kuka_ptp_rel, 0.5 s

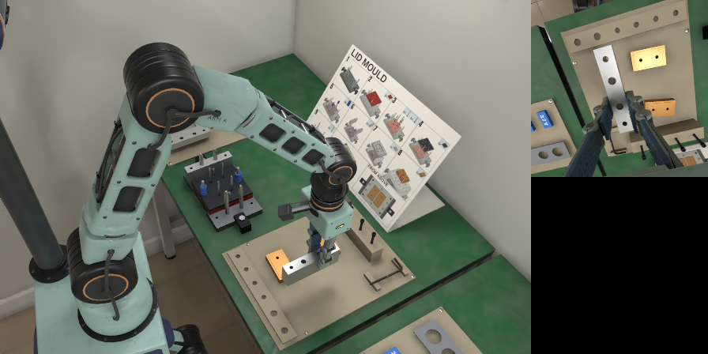R joints 1 19 1 117 0 44 -10, 448 3 127, 0 0 -100, -17 99 0, 23. Torso joints 335. Base. Camera 115 -566 1059, 23 64 -73, 94 -33 1

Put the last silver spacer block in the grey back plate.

PTP_REL {A1 -6.76, A2 -5.03, A3 2.51, A4 1.46, A5 -0.66, A6 3.56, A7 9.66}
GRIP(9.5)
